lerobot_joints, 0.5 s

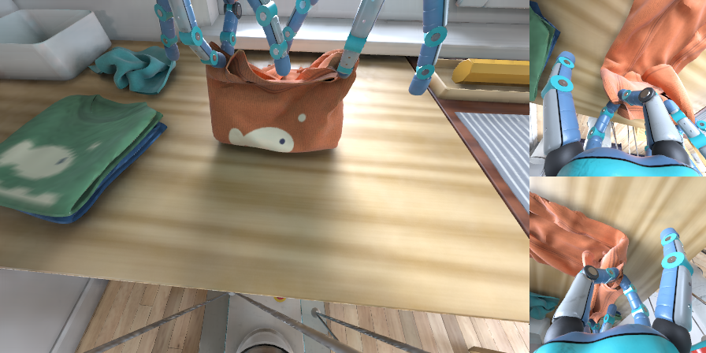R joints 79 42 -74 116 85 -83 -66, 367 -90 134, -2 8 -100, -91 42 5, 1, tips 0 -6 120, 75 0 122, 0 8 121, -75 0 122. L joints 86 36 -80 107 -90 78 63, 383 50 134, -4 -8 -100, 91 -42 0, 0, tips 0 9 121, 75 0 122, 0 -4 118, -75 0 122. Torso joints 400. Base. Head 0 56. Camera 148 0 239, 56 0 -83, 0 -100 0
{"right_j1.pos": 78.5, "right_j2.pos": 42.3, "right_j3.pos": -73.7, "right_j4.pos": 116.4, "right_j5.pos": 84.5, "right_j6.pos": -82.8, "right_j7.pos": -65.9, "right_grip.pos": 1, "right_thumb_x.pos": 0.0, "right_thumb_y.pos": -6.0, "right_thumb_z.pos": 119.9, "right_index_x.pos": 75.3, "right_index_y.pos": 0.0, "right_index_z.pos": 122.1, "right_middle_x.pos": 0.0, "right_middle_y.pos": 8.3, "right_middle_z.pos": 120.7, "right_ring_x.pos": -75.0, "right_ring_y.pos": 0.0, "right_ring_z.pos": 121.8, "left_j1.pos": 85.7, "left_j2.pos": 35.9, "left_j3.pos": -79.7, "left_j4.pos": 107.1, "left_j5.pos": -90.5, "left_j6.pos": 77.9, "left_j7.pos": 63.2, "left_grip.pos": 0, "left_thumb_x.pos": 0.0, "left_thumb_y.pos": 9.3, "left_thumb_z.pos": 121.0, "left_index_x.pos": 75.2, "left_index_y.pos": 0.0, "left_index_z.pos": 122.0, "left_middle_x.pos": 0.0, "left_middle_y.pos": -4.0, "left_middle_z.pos": 118.2, "left_ring_x.pos": -75.0, "left_ring_y.pos": 0.0, "left_ring_z.pos": 121.7, "t1.pos": 399.8, "forward.pos": 0.0, "left.pos": 0.0, "turn_left.pos": 0.0, "pan.pos": 0.1, "tilt.pos": 56.1}

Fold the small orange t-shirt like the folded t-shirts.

{"right_j1.pos": 79.6, "right_j2.pos": 42.3, "right_j3.pos": -72.6, "right_j4.pos": 108.2, "right_j5.pos": 85.8, "right_j6.pos": -82.8, "right_j7.pos": -73.9, "right_grip.pos": 0, "right_thumb_x.pos": 0.0, "right_thumb_y.pos": 17.1, "right_thumb_z.pos": 100.4, "right_index_x.pos": 76.0, "right_index_y.pos": 0.0, "right_index_z.pos": 121.6, "right_middle_x.pos": 0.0, "right_middle_y.pos": -26.1, "right_middle_z.pos": 87.5, "right_ring_x.pos": -75.1, "right_ring_y.pos": 0.0, "right_ring_z.pos": 121.7, "left_j1.pos": 87.5, "left_j2.pos": 34.5, "left_j3.pos": -79.7, "left_j4.pos": 97.9, "left_j5.pos": -88.6, "left_j6.pos": 77.5, "left_j7.pos": 55.5, "left_grip.pos": 0, "left_thumb_x.pos": 0.0, "left_thumb_y.pos": -15.8, "left_thumb_z.pos": 100.5, "left_index_x.pos": 75.1, "left_index_y.pos": 0.0, "left_index_z.pos": 122.1, "left_middle_x.pos": 0.0, "left_middle_y.pos": 26.7, "left_middle_z.pos": 88.3, "left_ring_x.pos": -75.8, "left_ring_y.pos": 0.0, "left_ring_z.pos": 121.8, "t1.pos": 399.4, "forward.pos": 0.0, "left.pos": 0.0, "turn_left.pos": 0.0, "pan.pos": 0.1, "tilt.pos": 56.0}
